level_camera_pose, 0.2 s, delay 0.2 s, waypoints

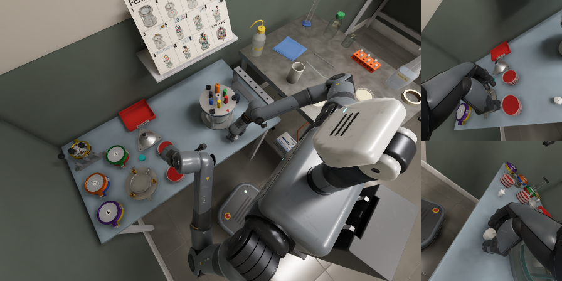R 126 1025 469, -1 100 1, -86 -1 -51, 42, tips 17 18 123, 26 76 124, 6 76 124, -13 40 67. L -166 799 263, -1 100 -1, 79 1 -61, 37, tips 17 -20 124, 26 -73 125, 6 -73 125, -13 -40 66. Base. Camera 1043, -2 92 40, 100 2 0
R532756367499600501414499449042t500500500i500500500m500500500r500500500 L459700316499600499579501439037t500500500i500500500m500500500r500500500 B500500500

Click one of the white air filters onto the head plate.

R532756367499600501414499449032t500506500i500496500m500496500 L459700316499600499579500439037i500499500
